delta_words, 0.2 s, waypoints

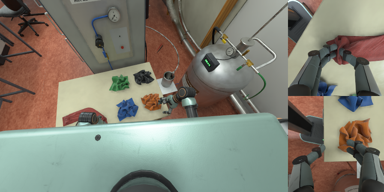R 137 703 221, -42 90 -7, -32 -7 94, 55, tips 0 -36 145, 12 35 147, -12 36 147. L -329 796 122, -5 100 4, -82 -6 57, 3, tips 0 15 146, 12 -5 147, -12 -5 148. Base. Head -4 66. Camera 1595, 0 91 41, 100 0 0

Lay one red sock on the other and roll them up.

R right 0 tipaway 0 open 1t500500500i500501501m500499500 L left 1 down 2 near 1 tipaway 0 close 3t500472486i500519490m500520489 B500500500
